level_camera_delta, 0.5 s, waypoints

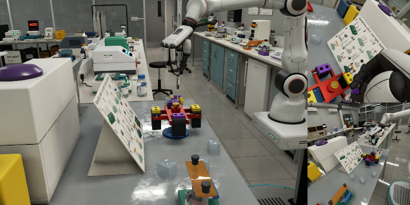R 101 251 1200, 1 100 0, -82 0 -58, 5, tips 22 52 176, 34 80 178, 9 75 177, -14 61 79, -31 59 72. Base. Camera 1374, -1 31 95, 100 2 0

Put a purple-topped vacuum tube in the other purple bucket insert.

R508550354499502500495t501509497i498494498m500497498r500500500l501500500
